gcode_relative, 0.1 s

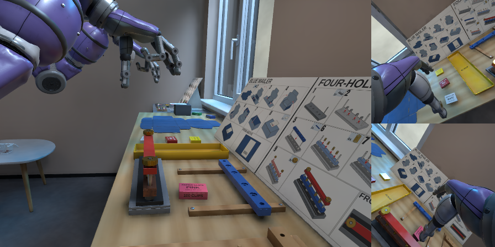R 465 5 251, 28 2 -96, 92 27 28, 96, tips 15 -12 123, 24 105 124, 6 106 125, -10 40 66. L 436 336 243, 0 0 -100, -100 0 0, 96, tips 15 12 123, 24 -105 124, 6 -106 125, -10 -40 66. Base. Camera 448 -521 247, 18 97 -19, 98 -18 4

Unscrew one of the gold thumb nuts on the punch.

T1 G91 G1 X-0.2 Y-5.7 Z-7.9 A-0.6 B1.1 C1.3 S96.0
